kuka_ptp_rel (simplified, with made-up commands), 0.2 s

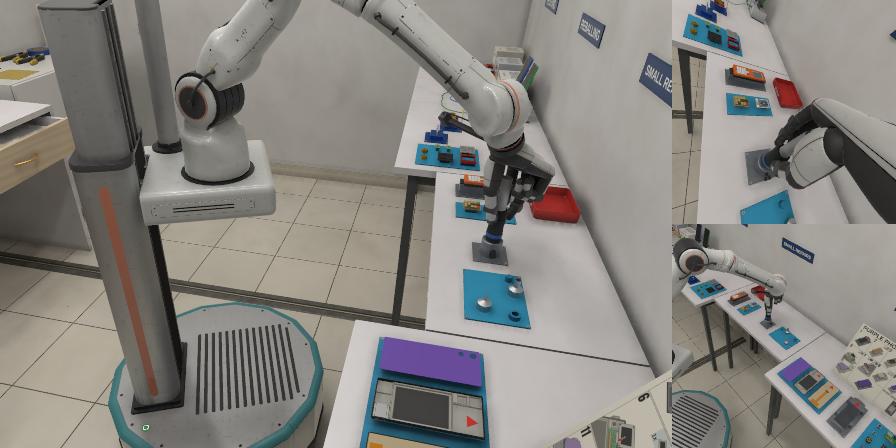R joints 37 36 88 30 57 -108, 646 -282 112, -1 0 -100, 89 46 -1, 25, tips 21 43 176, 34 90 178, 8 89 177, -14 58 81, -31 59 73. Torso joints 517. Camera 97 -1083 621, 20 83 -52, 98 -21 3

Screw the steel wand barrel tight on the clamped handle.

PTP_REL {A1 -1.64, A2 -4.51, A3 7.21, A4 5.57, A5 -14.05, A6 14.82}
GRIP(10.2)
SET_ring({ring_x -0.2, ring_y 1.5, ring_z -0.5})
